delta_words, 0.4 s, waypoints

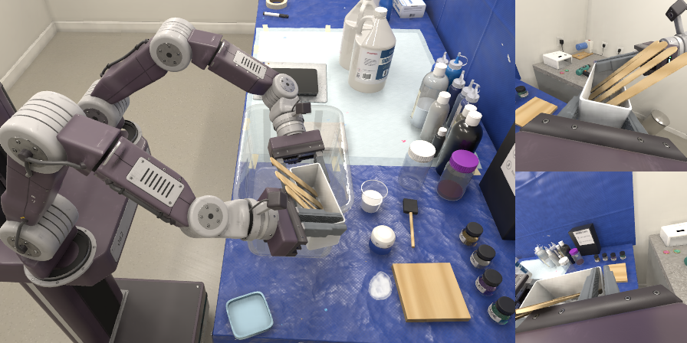R 133 611 447, 87 42 25, 24 8 -97, 13. L 96 648 537, 22 39 -90, -97 0 -23, 66. Camera 1779, -1 72 69, 100 2 0

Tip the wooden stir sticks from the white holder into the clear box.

R left 22 up 10 near 6 tipaway 0 L up 1 tipaway 0 close 14
